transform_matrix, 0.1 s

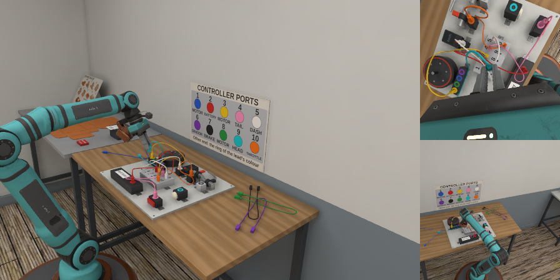R 417 -57 188, 19 -37 -91, -89 -46 0, 12. Base. Camera -463 -1189 725, 72 61 -33, 66 -75 3
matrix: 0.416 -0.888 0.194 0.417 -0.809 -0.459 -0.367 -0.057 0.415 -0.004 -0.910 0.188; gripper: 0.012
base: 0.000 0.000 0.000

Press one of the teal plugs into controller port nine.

matrix: 0.465 -0.825 0.321 0.404 -0.681 -0.565 -0.465 -0.107 0.565 -0.002 -0.825 0.139; gripper: 0.000
